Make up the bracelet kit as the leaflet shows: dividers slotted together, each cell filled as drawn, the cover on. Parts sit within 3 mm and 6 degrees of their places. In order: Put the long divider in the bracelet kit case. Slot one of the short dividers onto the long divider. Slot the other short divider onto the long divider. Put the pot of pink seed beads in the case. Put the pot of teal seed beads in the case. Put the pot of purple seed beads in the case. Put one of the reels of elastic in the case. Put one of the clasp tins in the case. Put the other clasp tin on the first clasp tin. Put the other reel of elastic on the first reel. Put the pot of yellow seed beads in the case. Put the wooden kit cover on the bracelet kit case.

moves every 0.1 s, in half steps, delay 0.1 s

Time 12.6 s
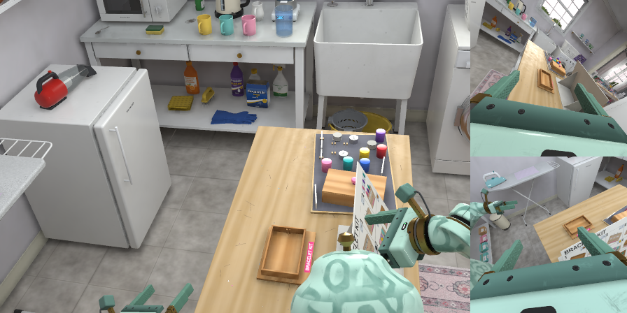C537 R538683415432556548555495583110e631697402 L440723426546514587583457463110e406745312

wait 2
B500502498
B499505495
L498500499 B499507493
B498509491
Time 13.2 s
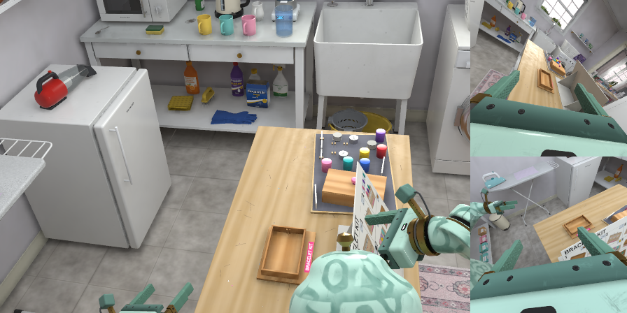C537 R538683415433556549556495583110e630697401 L440723426547514587582457462110e405745313

B498511488
R501498498 B498513486
B497515484
B497518481
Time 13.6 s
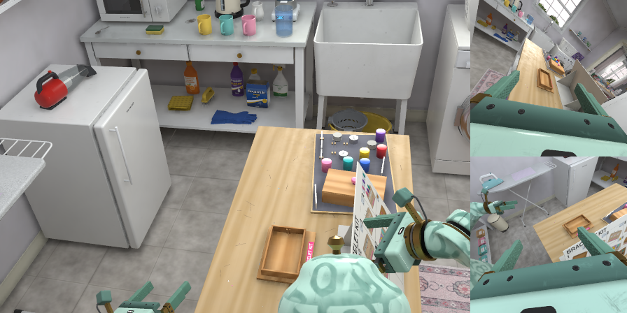C537 R536683414434556551558495581110e628697397 L439723428550514586581457460110e401745315

B497520479
B497522477
B496524475
B496526473
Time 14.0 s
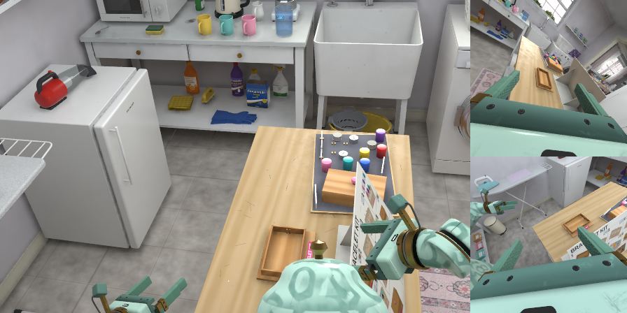C537 R533683410438556555564495577110e625696388 L436723431556514582578457454110e392745321

B496528471
B495530469
B495532467
B495533465
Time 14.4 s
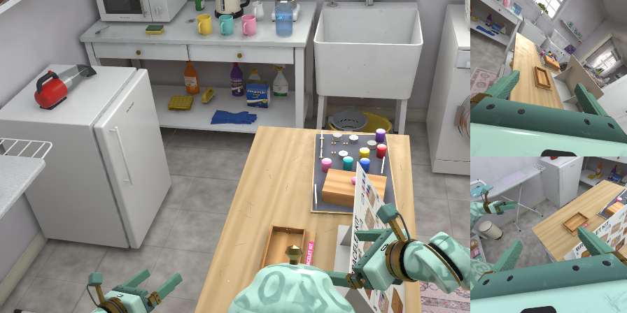C537 R529683407442556560569495572110e618696377 L434723435562514577574457448110e380745330

B495535462
B494538461
B494539460
B494541458
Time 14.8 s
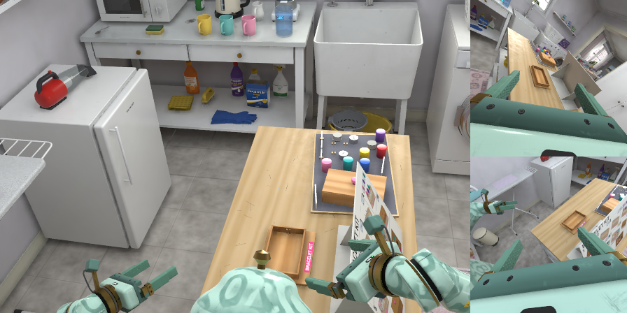C537 R523683402450556567578495563110e608696363 L432723442571514569567457440110e367745342

B494542456
B494543455
B494544453
B494546452
